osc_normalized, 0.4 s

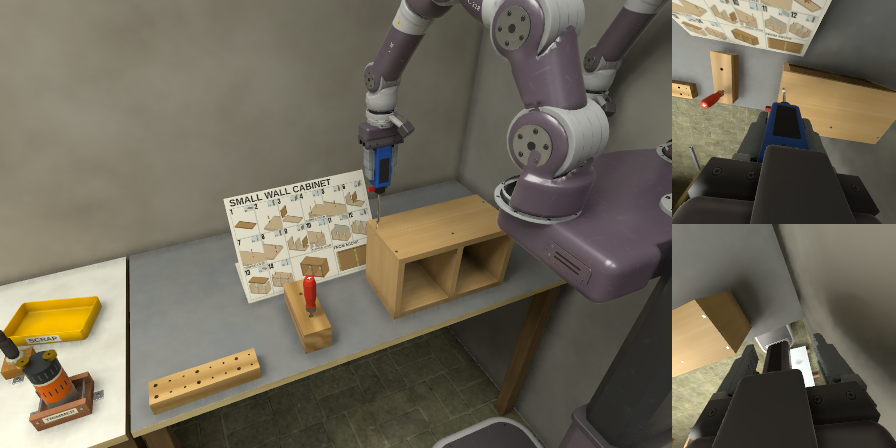R 380 -274 1178, -1 0 -100, -20 -98 0, 80. L 456 264 1180, -4 -1 -100, 1 -100 1, 46. Base. Camera -353 691 1659, 77 -29 -57, -37 -93 -2

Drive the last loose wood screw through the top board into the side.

[-0.005, -0.005, 0.001, 0.000, 0.000, 0.000, -0.71, -0.001, -0.005, -0.048, 0.000, 0.000, 0.000, 0.22, 0.000, 0.000, 0.000]
